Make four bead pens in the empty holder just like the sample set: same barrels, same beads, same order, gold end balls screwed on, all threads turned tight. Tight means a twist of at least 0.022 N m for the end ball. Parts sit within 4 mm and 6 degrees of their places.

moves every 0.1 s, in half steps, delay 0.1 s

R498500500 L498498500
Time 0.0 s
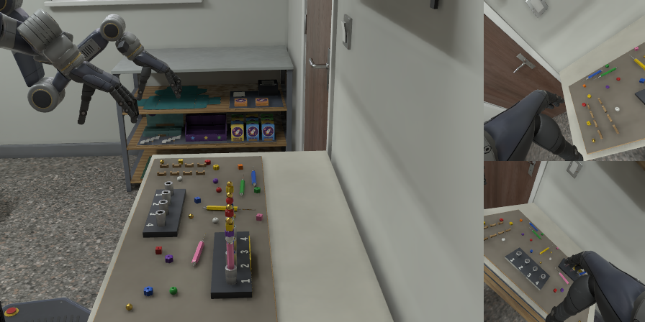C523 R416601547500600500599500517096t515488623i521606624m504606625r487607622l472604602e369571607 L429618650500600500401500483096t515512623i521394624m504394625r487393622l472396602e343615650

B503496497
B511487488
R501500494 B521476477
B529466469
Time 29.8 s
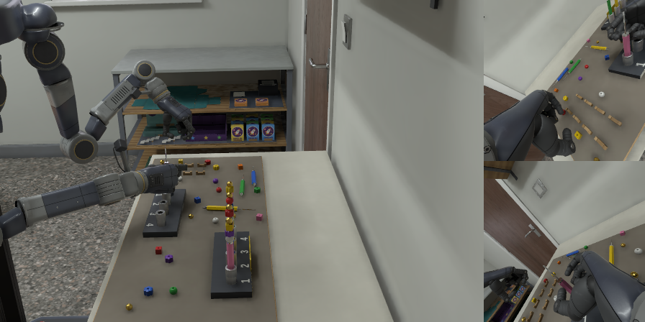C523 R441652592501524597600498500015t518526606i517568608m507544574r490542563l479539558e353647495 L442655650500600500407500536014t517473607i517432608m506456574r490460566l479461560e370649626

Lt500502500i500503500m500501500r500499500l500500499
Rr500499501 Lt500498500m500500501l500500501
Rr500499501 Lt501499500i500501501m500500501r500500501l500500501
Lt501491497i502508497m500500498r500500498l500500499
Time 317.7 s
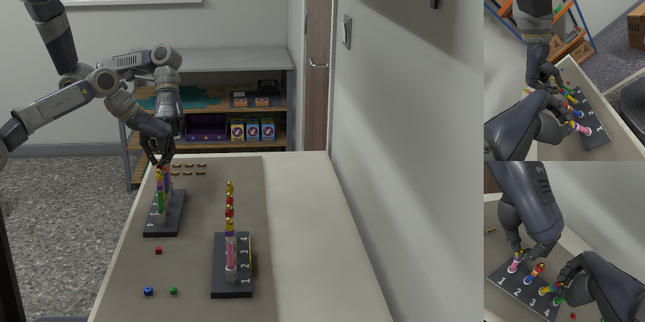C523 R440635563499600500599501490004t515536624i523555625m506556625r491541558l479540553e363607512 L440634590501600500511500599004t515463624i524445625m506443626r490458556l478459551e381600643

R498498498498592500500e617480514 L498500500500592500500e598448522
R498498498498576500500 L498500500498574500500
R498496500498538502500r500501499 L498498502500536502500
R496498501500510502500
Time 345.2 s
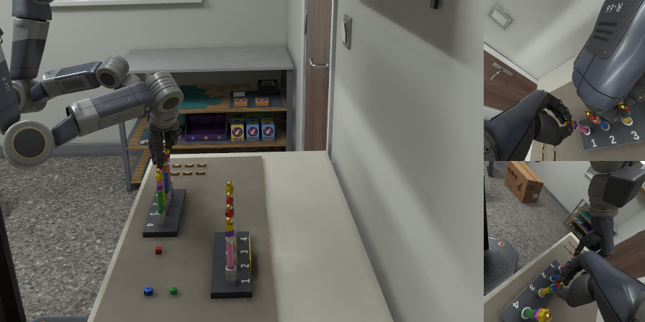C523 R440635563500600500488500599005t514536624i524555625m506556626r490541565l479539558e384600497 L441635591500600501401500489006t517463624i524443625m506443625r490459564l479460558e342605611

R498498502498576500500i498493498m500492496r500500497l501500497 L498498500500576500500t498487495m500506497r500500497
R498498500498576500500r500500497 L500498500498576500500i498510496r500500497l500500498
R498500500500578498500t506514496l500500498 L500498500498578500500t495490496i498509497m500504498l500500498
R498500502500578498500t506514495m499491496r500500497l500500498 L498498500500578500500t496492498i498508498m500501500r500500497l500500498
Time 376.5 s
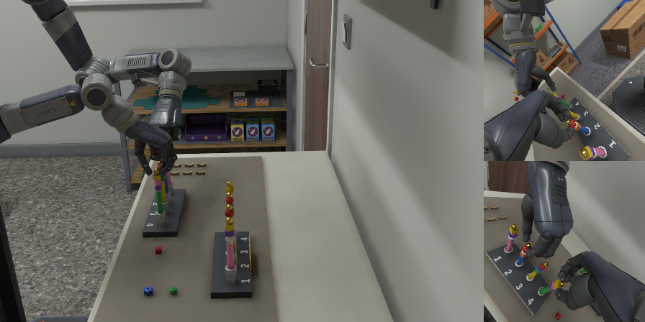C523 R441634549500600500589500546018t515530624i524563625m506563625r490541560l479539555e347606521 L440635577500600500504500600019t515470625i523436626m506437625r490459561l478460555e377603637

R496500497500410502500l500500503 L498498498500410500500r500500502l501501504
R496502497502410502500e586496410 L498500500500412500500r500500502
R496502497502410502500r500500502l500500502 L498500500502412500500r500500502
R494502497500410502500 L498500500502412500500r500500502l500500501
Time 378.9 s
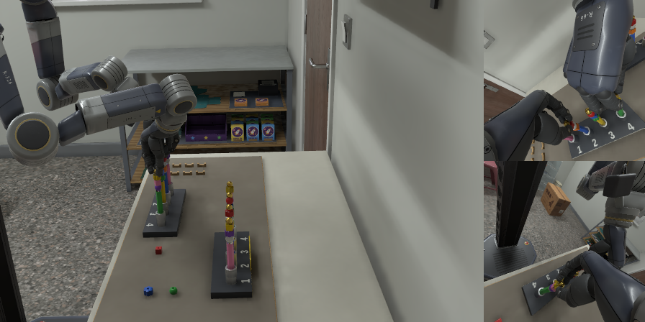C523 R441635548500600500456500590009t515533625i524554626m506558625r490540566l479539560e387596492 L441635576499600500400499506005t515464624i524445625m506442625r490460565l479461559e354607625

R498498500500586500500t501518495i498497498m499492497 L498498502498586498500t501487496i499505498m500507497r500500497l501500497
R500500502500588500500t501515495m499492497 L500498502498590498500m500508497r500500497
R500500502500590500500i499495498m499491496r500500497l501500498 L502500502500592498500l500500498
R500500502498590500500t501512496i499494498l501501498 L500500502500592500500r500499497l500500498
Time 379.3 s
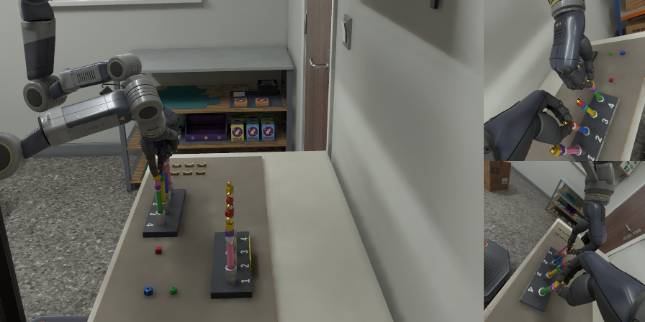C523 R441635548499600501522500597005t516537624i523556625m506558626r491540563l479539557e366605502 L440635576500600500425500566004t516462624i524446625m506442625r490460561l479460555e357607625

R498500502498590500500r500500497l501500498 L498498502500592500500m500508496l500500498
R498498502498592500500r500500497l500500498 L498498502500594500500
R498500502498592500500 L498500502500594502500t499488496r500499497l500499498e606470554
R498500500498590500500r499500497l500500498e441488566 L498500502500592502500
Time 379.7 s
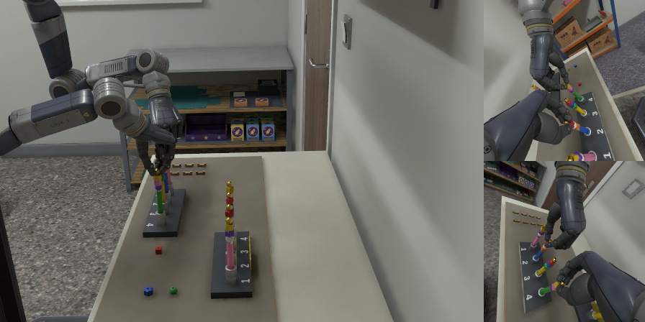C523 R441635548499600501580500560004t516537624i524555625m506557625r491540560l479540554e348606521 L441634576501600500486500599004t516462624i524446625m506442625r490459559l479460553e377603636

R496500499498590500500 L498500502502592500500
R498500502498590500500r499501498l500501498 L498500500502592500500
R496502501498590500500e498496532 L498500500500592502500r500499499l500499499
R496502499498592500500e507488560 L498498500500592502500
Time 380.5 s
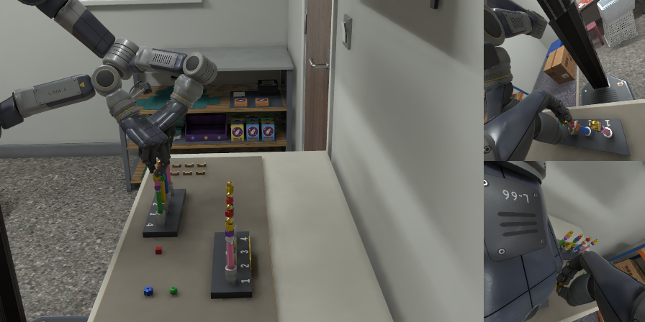C523 R441634548500600500582500443004t515537624i524555625m506557625r490542556l478542551e343600546 L441634577500600500590500544004t516463624i524446625m506442625r490458556l478458551e409585633

R496500499
hold
hold
R498500500500496500500t500506498i499498499m500495498 L498500500500496500500t499494498i499502499m500504498
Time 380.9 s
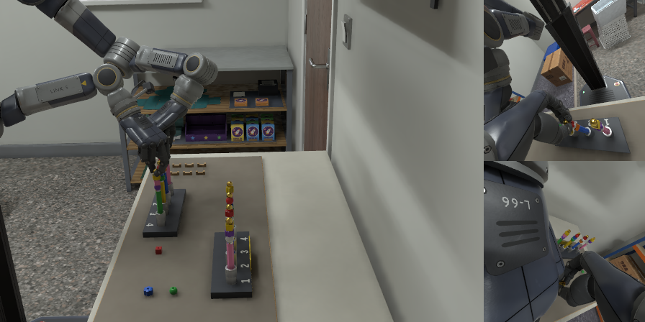C523 R441634548500600500582500442004t515537624i524555625m506557625r490542556l478542551e343600546 L441634576500600500590500543004t516463624i524446625m506442625r490458556l478458551e409585633

R498500500500490500500t501500500i500501500m500499500 L498500500500490500500t500501500i500500501m500501500
R496500499500476500500t500499500i500502500m500502500 L498498500500476500500t500502500i500498500m500499500
R496500499500460500500t500498500i500503500m500503500 L498498500500460498500t500503500i500497500m500497500
R496500499502438500500t500497500i500504500m500504500 L496500499500438498500t500503500i500496500m500496500
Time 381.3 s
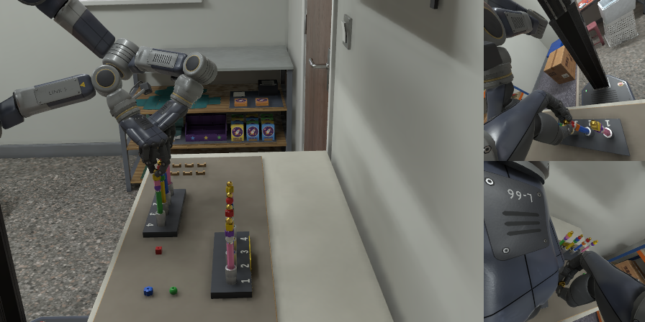C523 R441635548500600500589500454008t516535624i524557625m506559626r490542556l478542551e342602539 L441634577500600500584500555007t516465624i524445625m506440626r490458556l478458551e405588635

R496500499502420502500t500495500i500506500m500505500r500499502l500499501 L496500499500420500500t500504500i500493500m500495500r500501502l500501501
R498496500500412500500t500496500m500503500r500497503l500500503 L498498500500412500500m500498500r500503503l501503503
R498496498500410500500r500499506l500499503 L500498500500410500500i500496500r500502506l501502505e413546508
R500498498502410498500r500499504l501498506 L498498500500410500500i500498500
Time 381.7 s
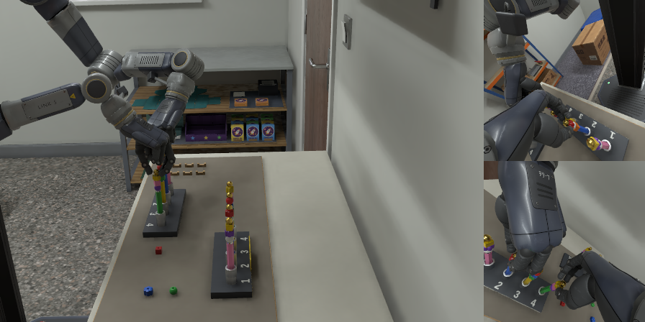C523 R440635548499600499599501513018t515531624i524562625m506563625r490540558l478541553e343605526 L441635576500600500537500593017t515469624i524438625m506436625r490460558l478461553e388598639

R500498500502410498500r500500503 L498498500500412500500r500500503
R498500500500410500500r500500502l500500503 L498500500500412500500r500500502l500499503
R496500497500410500500r500500502l500500502 L498500498500410498500r500500502
R496500497502410502500r500500502e586496412 L496498497500410498500r500500502l500500502
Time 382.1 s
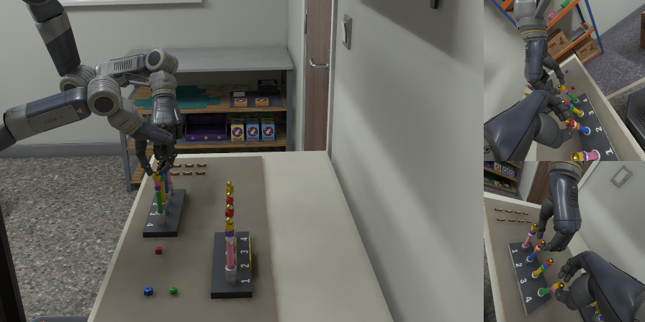C523 R441634549501600499568500573018t515530624i524563625m506563625r490540563l478540558e355607513 L441635577499600500469500595017t516469624i524437625m506436625r490460563l479460557e366606631

R496500499502410502500r500500502 L496498499500412500500r500500502l500500501
R496502497500410502500r500500502l501500501 L498500500502412500500r500500502l500500501
R496502499500410502500 L498502500502412500500l500500501
R496502497500412502500 L496502499502414500500
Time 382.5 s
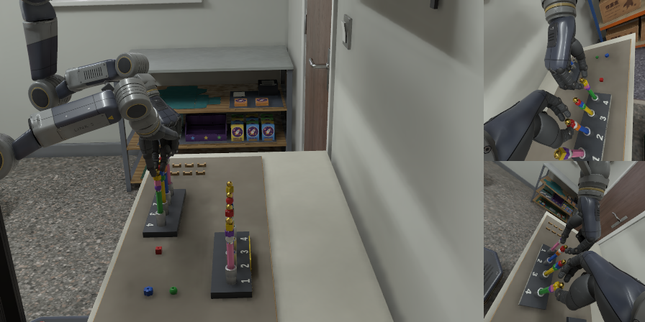C523 R441634549501600500506500600018t515530624i524563625m506563625r490540565l479539559e376602496 L441634577499600500416500554017t516469624i524437625m506436625r490460565l478460559e353607623

R496502499500414502500 L496500499502416500500
R498500500500414500500 L498500498502416500500
R498500500500418500500 L498502500502416500500l501501500
R498500500500446502500e557464501 L500500502500442498500
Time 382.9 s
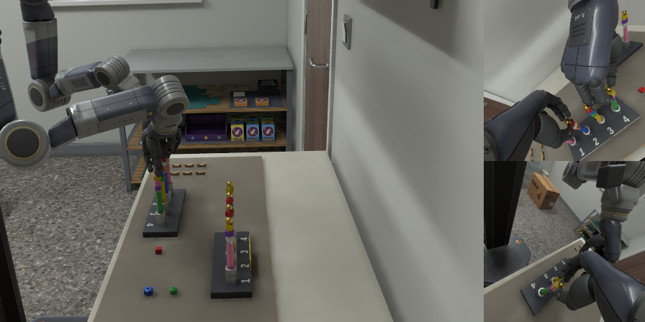C523 R441634548501600500443500582018t515530624i524563625m506563625r490540566l479539560e396592492 L440635576499600500400499492017t516469624i524437625m506436625r490460566l478460559e362607627

R498500500500480500500 L498498500500478498500
hold
R494498499500500500500
hold
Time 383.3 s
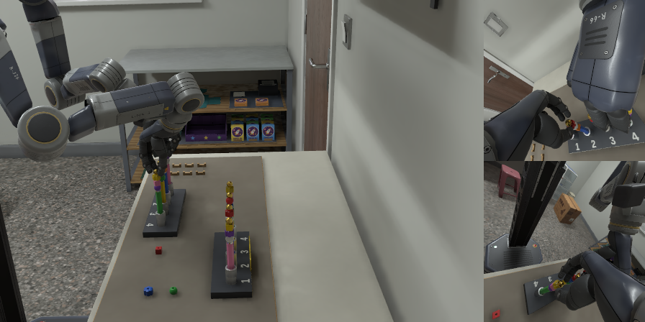C523 R441635548500600500430500572018t515530624i524563625m506563625r490540566l479539560e398590492 L440634576500600500403500474017t516469624i524437625m506436625r490460566l479461559e365606627

Rt500502500i500499500m500497500 Lt499498500i500501500m500503500
R500500500t500504500i500496500m500495500 L500500498t499495500i500504500m500505500
R498500498m500495500 L501500496m500505500e517498507
Rt499504500i500496500m500495500 Lt500495500i500504500m500505500
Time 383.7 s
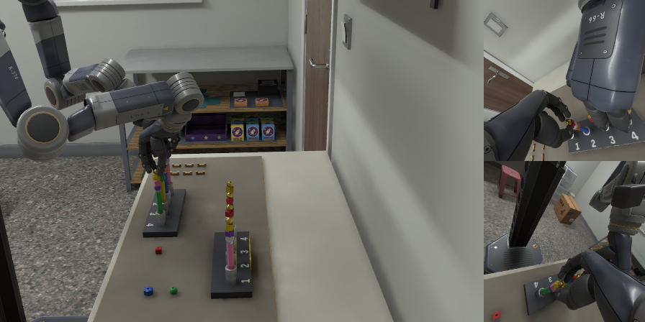C523 R441634548500600500430500572013t516532624i524561625m506560626r490540566l479539560e398590492 L441634576500600500403500475012t515466624i524439625m506440625r490460566l479461559e367606628

R496500499500502500500t499504500i500496500m500495500 L498498502500502500500t500495500i500504500m500505500
R498500502500512500500i500496500m500495499 L495498503500512500500t501500500i500504500m500503500
R499498504500526500500t500499500i500496500m500500499 L497500506500526500500i500505500m500500499
R499498504500550500500 L497500504500548500500t500494498i499501499m500503498
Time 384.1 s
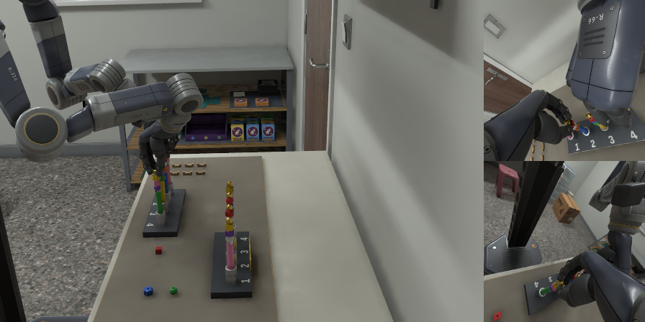C523 R441635548500600500435500576007t515534625i524557625m506556626r490540566l479539560e396592491 L441634576500600500402500481007t515465625i524443626m506443626r490460566l479461559e363607628

R498500502500570500500t501507498i499499499m500497499 L498500502500570500500t500487496i499502499m500505498r500499498l500499498
R496500501500582500500t501513496i499497498m500493498r500500498l500500497 L498500502500582500500t501482494i499504498m499508497r500500497l500500497
R498500502500586500500t502517495i499496498m500492497r500500497 L498498502500586498500t501484495i499506498l501500497
R500498502498588500500i499494498 L498500502498588498500t501486495r500500497l501500497
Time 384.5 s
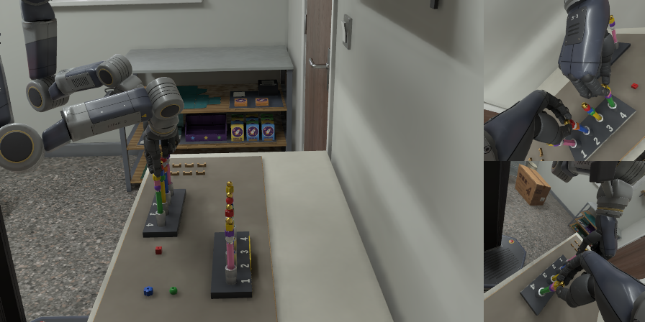C523 R440635548499600500484500599006t515536624i524556625m506556625r490540565l479539558e378601495 L440635576499600501406499534004t515462624i524442625m506443625r490460563l479461557e353607623

R500498502498590500500m499492496r500500497l501500498 L500500502498592500500i498507497r500500497
R498500502498590500500r500500497l501501498 L500498502500594500500t500487495l500500498
R498500502498590500500l501501498 L500498502500592500500r500500497l500500498
R498500502498592498500r500500497l500500498 L498500502500592500500
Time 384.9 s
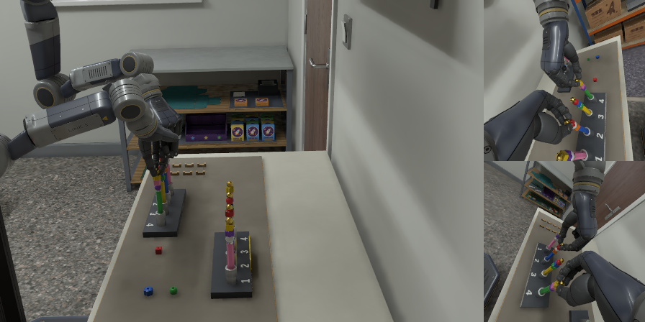C523 R441635548499600500551500586004t516537624i524556625m506555625r490540561l479540555e357607511 L441635576500600501450500586004t516462624i524442625m506444625r491460560l479461554e365606631

R498500500498592498500l500500498 L496500501500594500500m500506497r500499497l500499498e601470556
R496500499498590500500e439488566 L496500501500594502500
R496500501498590500500t500513496r500501498l500501498 L498500500500592502500
R498500502498592500500 L498498500500592500500t499486496m500505498r499499499l500499499
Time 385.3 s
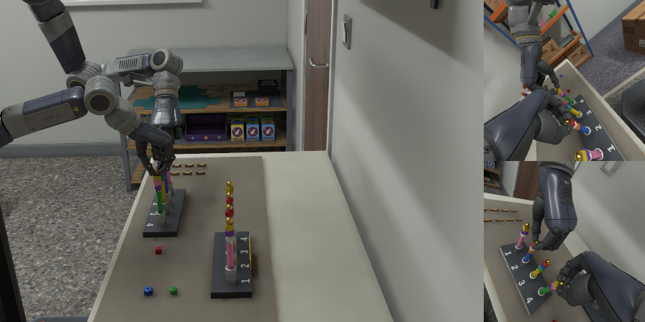C523 R441635548499600500595500532004t516537624i524556625m505555625r490540559l479540553e343605527 L441635577500600500518500598004t516462624i524442625m506445625r491459557l479460552e388598640

R498500502500592500500e500496524 L498498500500592500500
R496502501500590500500r499501499l500501499e510494545 L498500500500592500500
R496502499498592500500 L498500500500592500500t499486495r500499499l500499499
R498500500498572500500 L498498500500570500500
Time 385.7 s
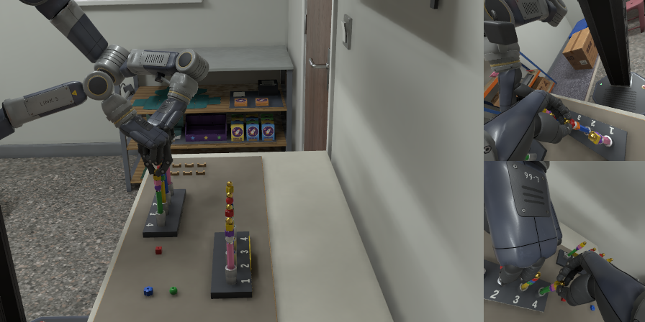C523 R441635548500600501593501463004t515537624i524556625m505555625r490541557l478541552e343603538 L441635577500600500578500563004t515462625i524442625m506444625r490459557l478459552e407587636

R500498502498532500500t500513495r500502499 L498498500500532500500
Rt500511496i499495498m500493497 L496498499500508500500t498489496i499507498r500499499
Rt499509497i499496499m500494498
R496500497500500500500
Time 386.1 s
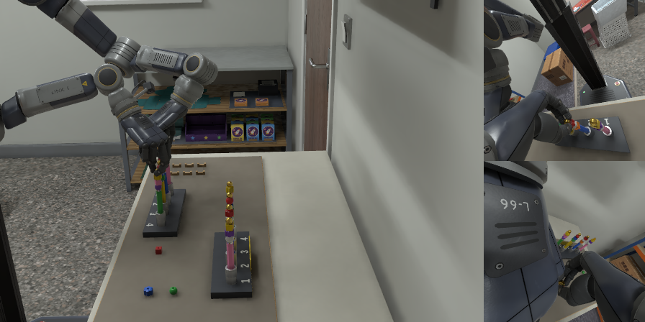C523 R441634549500600500582500443004t515536624i524556625m506555625r490543556l478542551e344601544 L441634577500600500590500543004t515462624i524442625m506444625r490458556l478458551e410585634

Ri499497499
Rt499508498m500495498 L500500500t500490496i499505498m500505498
R496500501500498500500t500503499i500499499m500498499 L500500500500496500500t500496498i499502499m500502499
R496500499500494500500t500499500i500501500m500501500 L498498500500492500500t500501500i500499500m500499500
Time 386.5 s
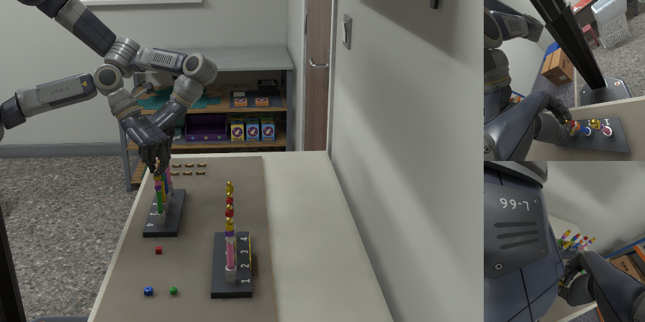C523 R441635548500600500582500443005t515536624i524556625m506555626r490543556l478542551e344601543 L441635576500600500590500544004t514463624i524443625m506444626r490457556l478458551e409585634

R496500499500480500500t500498500i500502500m500502500 L496498499502480500500t500502500i500498500m500498500
R498500500500462500500t500497500i500503500m500503500 L496500499502464500500t500503500i500497500m500497500
R496500497500442500500t500496500i500504500m500504500 L498500500500444500500t500504500i500496500m500496500
R496500499502426502500t500496500i500505500m500506500r500499504l500498502e498516426 L498498500500426500500t500505500i500494500m500494500r500501504l500501503
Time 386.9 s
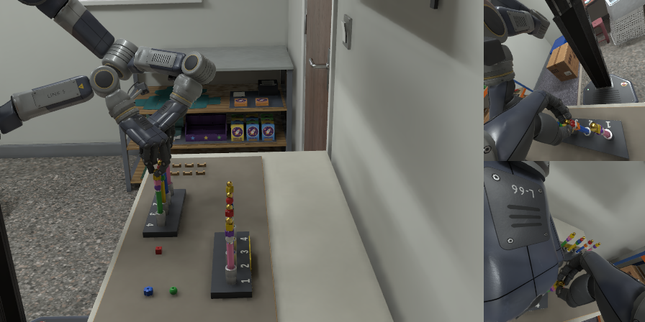C523 R441635548500600500592500462010t515533625i524558625m506558626r490543556l478542551e343604532 L440635576500600500579500562010t514466624i524441625m506441626r490457556l478458551e403589637

R498496502502416500500t500498500l501498503 L498498500500416500500t501504500i500497500m500496500
R498496500500412500500r500498507l501498506 L498500500500412498500m501498500r500502507l501502506
R500498500500410498500m501501500 L498500500500412498500r500501504l500501504e408544501
R500498498500410498500r500501503 L498498500500410500500l500500503
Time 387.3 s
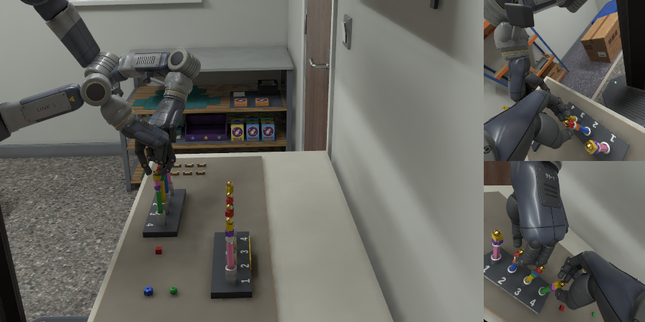C523 R441635549499600499597501525018t515530625i524563625m506563626r490541562l479539556e344606524 L440635577500600501526499597018t515470624i524437625m506437626r490459561l478460555e385600639

R498500498500410500500r500500502l500500502 L498498500500410500500r500500502l500500502
R498500498502410502500r500500502l500500502 L498498498500412500500r500500502
R496500497502410502500r500499502 L498500498500412500500
R496502497502410500500e590488413 L498500500500410498500r500500502l500500501
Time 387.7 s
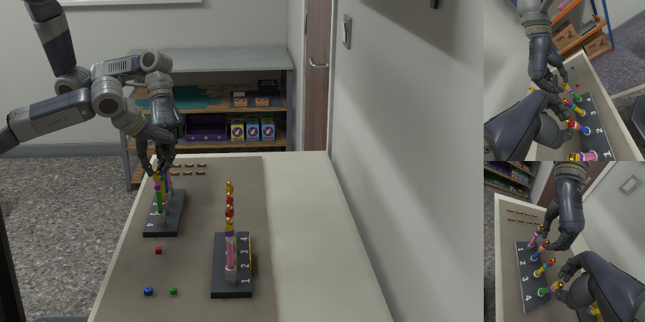C523 R441634549500600500559500581018t515530625i524563625m507563626r490541565l479539559e359607510 L441634576499600500458500591018t515470624i524437625m507437626r490459564l478460558e364606630

R496502499500410500500r500499501 L496500499502410498500
R494502497500410502500 L496500499502412500500r500500502
R496502499500410502500 L498500500500414500500l501501501
R496502497500414502500 L496500499502416500500
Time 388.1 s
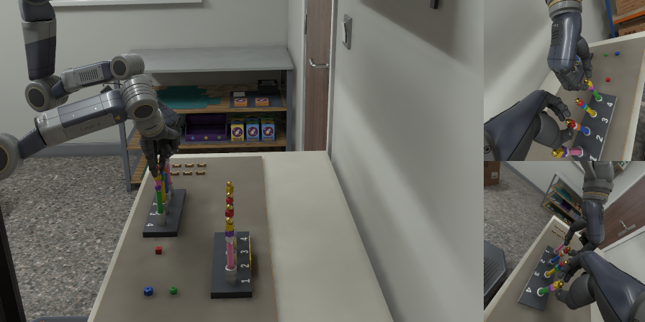C523 R441634549501600500494500600018t515530625i524563625m507563626r490540566l479539559e380600494 L441634577500600500410500544018t515470624i524437625m507437626r490460566l478460559e352607623

R496502499500416502500 L496502499502416500500
R498500500500414502500 L498502502502414500500
R498498500500434500500 L500500502500432500500
R498498500500470500500 L500498500500468498500
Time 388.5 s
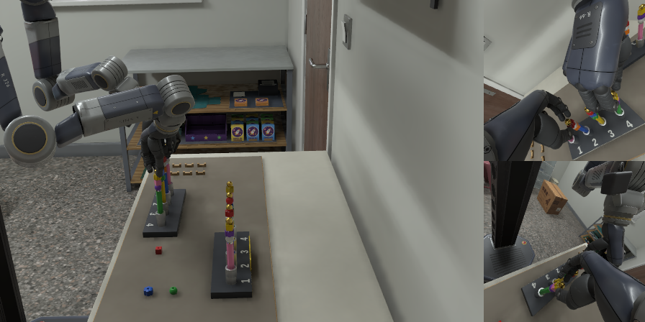C523 R441634548500600500436500576018t515530625i524563625m507563626r490540566l479539559e398591493 L441635576500600500402500482018t515470624i524437625m507437626r490460566l479461560e364606628

hold
hold
hold
hold
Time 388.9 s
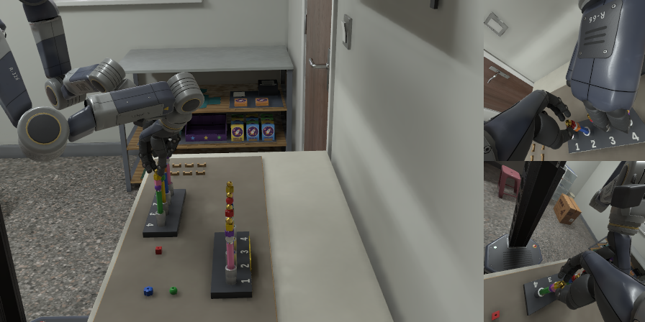C523 R441634548500600500430500572018t515530625i524563625m507563626r490540566l479539559e398591493 L440634576500600500403500474018t515470624i524437625m507437626r490460566l479461560e366606628

hold
R502500502 L500500502
hold
hold
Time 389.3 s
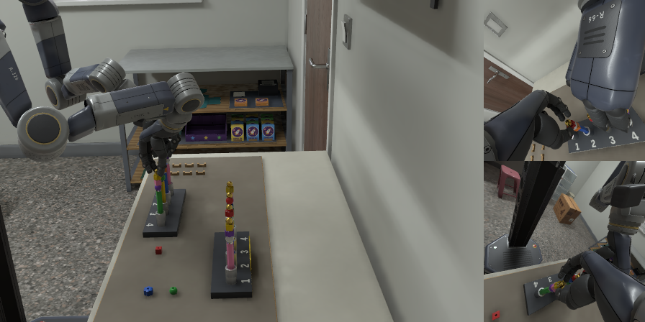C523 R441635549500600500430500572018t515530625i524563625m507563626r490540566l479539559e399591493 L441635576500600500403500475018t515470624i524437625m507437626r490460566l479461560e366606628

hold
R498500500t500506500i500496500m500494500 L498500498t500495500i500504500m500506500
R500500500 L497500495
Ri500496500m500494500 Li500504500m500506499
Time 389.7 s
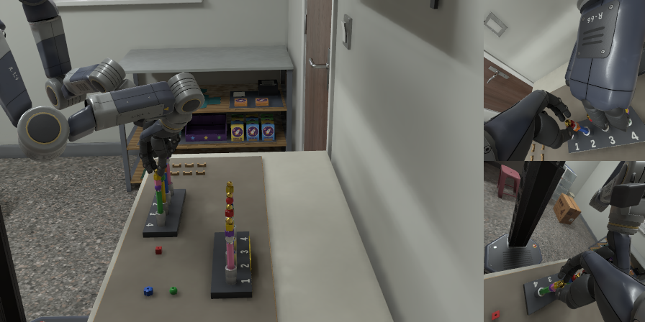C523 R441635548500600500431500572011t515534625i524560625m507559626r490540566l479539559e399591493 L440635576500600500403500475012t515467624i524439625m507441626r490460566l479461560e366606628

R500498500500502500500t500505499i500496500m500494499 L498498500500504500500t500496500i500505500m500506499
R496498499500514500500t500500499i500495500m500499499 L499498504500514500500t500496500m500506500
R494498501500530500500t500501499i499499500m500498499 L499500506500530500500t500501500i500505500m499500500
R494500501500554500500t500507498i499499499m499497498r500500499 L497500506500554500500t500495498i499501499m500501499r500500499
